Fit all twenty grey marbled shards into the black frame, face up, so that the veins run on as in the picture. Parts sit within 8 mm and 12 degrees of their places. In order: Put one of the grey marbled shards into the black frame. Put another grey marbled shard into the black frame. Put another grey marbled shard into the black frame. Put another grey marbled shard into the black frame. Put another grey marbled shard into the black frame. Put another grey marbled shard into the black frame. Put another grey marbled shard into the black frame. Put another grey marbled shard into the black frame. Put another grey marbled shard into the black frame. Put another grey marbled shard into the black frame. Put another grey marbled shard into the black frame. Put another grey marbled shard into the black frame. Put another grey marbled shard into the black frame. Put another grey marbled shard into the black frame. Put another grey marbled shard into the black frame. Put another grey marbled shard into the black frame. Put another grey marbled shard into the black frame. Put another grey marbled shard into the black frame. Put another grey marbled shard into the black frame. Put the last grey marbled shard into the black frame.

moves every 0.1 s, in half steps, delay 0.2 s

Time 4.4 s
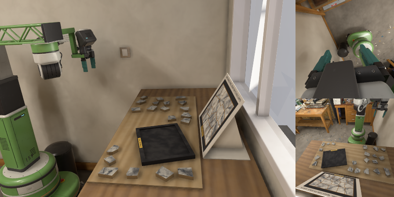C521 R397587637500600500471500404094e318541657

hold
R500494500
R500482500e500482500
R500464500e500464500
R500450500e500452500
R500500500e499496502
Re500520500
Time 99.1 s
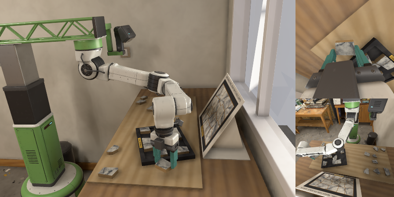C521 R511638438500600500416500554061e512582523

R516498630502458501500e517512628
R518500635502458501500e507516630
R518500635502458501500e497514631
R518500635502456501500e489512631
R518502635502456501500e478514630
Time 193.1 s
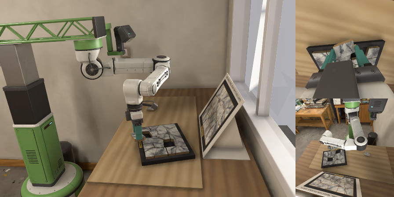C521 R485637493500600500488500599062e514570572

R517502529500516500500
R507500513
R501500503500502500500
hold
hold
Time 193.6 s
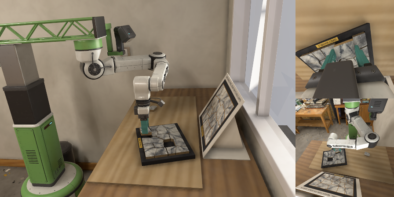C521 R490638503500600500505500600062e511569582

R500498500
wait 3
R501504498
R501508498
R501512498501500498500
R500514500
R500516500
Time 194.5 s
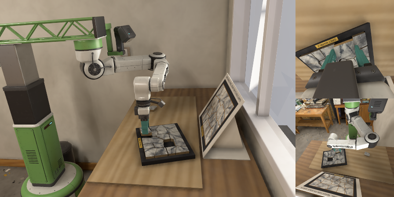C521 R491639503500600500506500600062e512570582

R500516500
R500512500
R498510499
R498506499
hold
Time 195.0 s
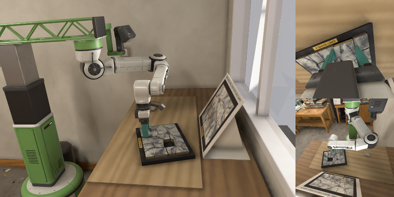C521 R491643503501600500506500600062e511572581

R500500500
hold
hold
R500500500500500500510
R500500500500500500507
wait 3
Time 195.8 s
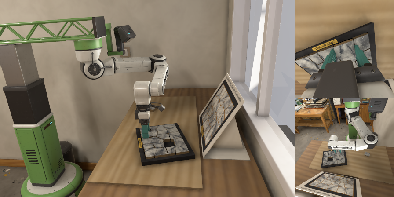C521 R491644502501600500506500600067e511573581

hold
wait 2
R500488500500500500520
R499478502
R499472506500496500500
R502474514500490500500
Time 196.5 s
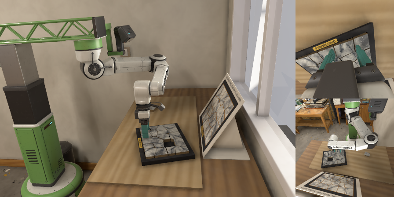C521 R491642503501600500506500600069e511572582

R505480539500474500500e483486545
R507488564500458500500e470484572
R507494587500442500500e452496597
R507498600500434500500e430538615
R509498606500430500500e413560617
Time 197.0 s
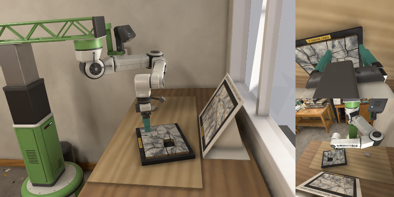C521 R492637515501600500477500597089e505569596

R510500607500430500500
R510500607500430500500e396526602
R509500608502430501500e392518593
R509500606502430501500
R510500607502430501500
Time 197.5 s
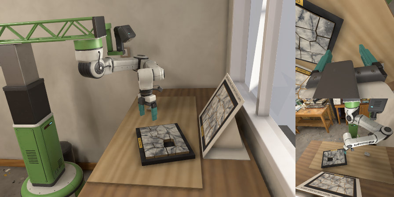C521 R494637543500600500424500565089e479579624

R510498607500430500500
R509500606500430500500e391488550
R509502606500430500500e399478538
R510506607500430500500e404484529
R510510602500432500500
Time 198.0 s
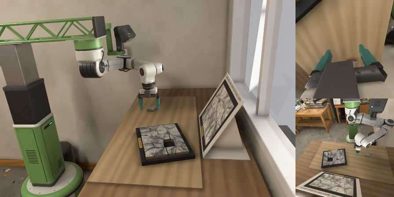C521 R496637570500600500400500507089e450577639

R509512597500436500500
R508510581502446501500
R505506564503460499500
R505502539501476498500
R502500519500488500500
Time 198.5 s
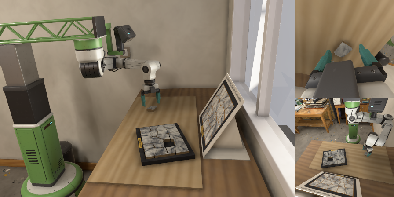C521 R499640593500600500410500456089e432578642

hold
hold
R500498500
hold
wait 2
R500508500
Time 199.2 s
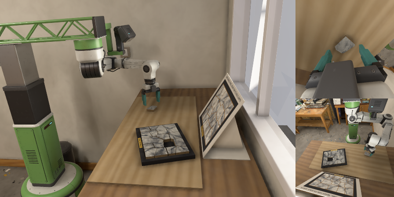C521 R499640595500600500412500452089e431578642

R500518500500498500500
R498528499
R500530500
R501528498
R501522498
R500514500
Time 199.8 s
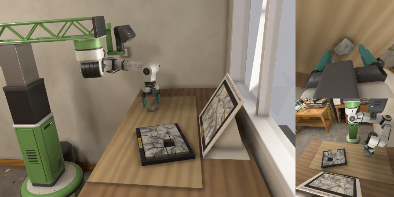C521 R499646595500600500413500451089e431582642

R500506500
hold
hold
R500500500501500498460
R500500500501500498460
R498500499500500500460
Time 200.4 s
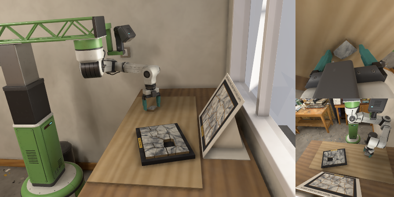C521 R499648595500600500413500451089e431583641

hold
hold
R500498500500500500460
R500498500500500500460
R500500500500500500490
